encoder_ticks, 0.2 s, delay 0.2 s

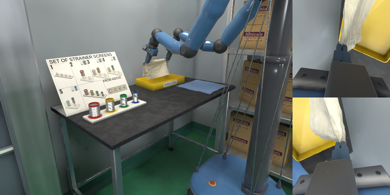R joints -14 27 86 -9 -85 -72, 676 -105 991, 49 -5 -87, 87 -8 49, 2. L joints -11 28 83 -3 -82 -84, 694 106 993, 49 -5 -87, -87 7 -49, 2. Torso joints 743. Base. Camera -396 1172 1223, 68 -65 -32, -70 -72 -2
1889,2350,3028,1940,1083,1224,2,1923,2371,2995,2018,1114,1088,2,743,0,0,2048

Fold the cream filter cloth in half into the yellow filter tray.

1917,2432,2805,1950,1219,1222,0,1922,2475,2729,2013,1264,1090,0,743,0,0,2048
